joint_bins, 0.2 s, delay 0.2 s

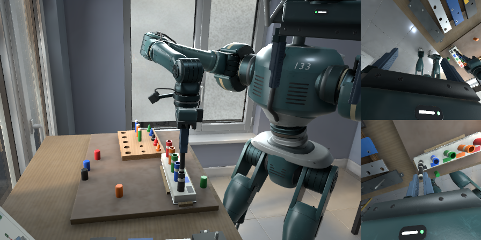R joints 105 30 -102 102 -78 84 -69, 444 -95 187, 1 0 -100, -66 -75 0, 13. L joints 138 27 -124 66 -49 101 -150, 508 226 423, 0 0 -100, 0 -100 0, 110. Torso joints 380. Base. Camera 950 371 509, -68 -65 -34, -70 71 4

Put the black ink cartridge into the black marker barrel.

124 128 126 128 124 124 129 20 128 128 128 128 128 128 128 255 128 128 128 128
